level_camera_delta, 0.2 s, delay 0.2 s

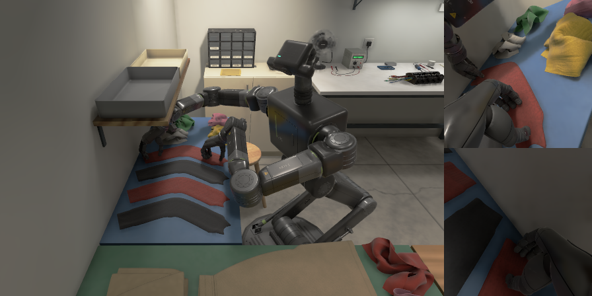R -318 720 1043, -2 100 -1, -93 -2 -37, 42, tips 15 18 125, 21 75 125, 4 75 125, -12 76 122, -28 78 110. L -32 721 1029, -2 100 1, 85 2 -52, 42, tips 15 -18 124, 21 -75 125, 4 -75 125, -12 -76 122, -28 -78 109. Base. Camera 1538, 0 55 84, 100 0 0

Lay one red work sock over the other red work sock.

R501502499500500500499t500500500i500500500m500500500r500500500l500500500 L500501499500500500499t500500500i500499500m500499500r500500500l500500500 B500500500
